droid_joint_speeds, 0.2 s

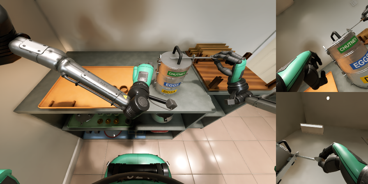R joints 56 78 -78 86 63 77 24, 547 -365 1006, 80 59 9, -6 -6 100, 0, tips 15 39 123, 23 53 125, 6 53 125, -10 43 56, -22 42 51. L joints 117 16 -123 128 7 -92 122, 489 -48 949, 70 -13 -70, -69 13 -71, 10, tips 17 -29 107, 18 -65 108, 6 -44 74, -10 -40 66, -21 -39 59. Torso joints 203. Base. Head 0 42. Camera 157 0 1244, 62 0 -79, 0 -100 0

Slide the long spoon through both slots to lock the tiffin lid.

[-0.04, -0.02, 0.04, 0.31, 0.06, -0.15, -0.30, 1.00, 0.000, 0.000, 0.000, 0.000, 0.000, 0.000, 0.000, 0.000, 0.000, 0.000, 0.000, 0.000, 0.000, 0.000, 0.000, 0.00, 0.00, 0.00, 0.00, 0.00, 0.00, 0.00, 0.90, 0.000, 0.000, 0.000, 0.000, 0.000, 0.000, 0.000, 0.000, 0.000, 0.000, 0.000, 0.000, 0.000, 0.000, 0.000, 0.000, 0.000, 0.000, 0.00, 0.00, 0.00]
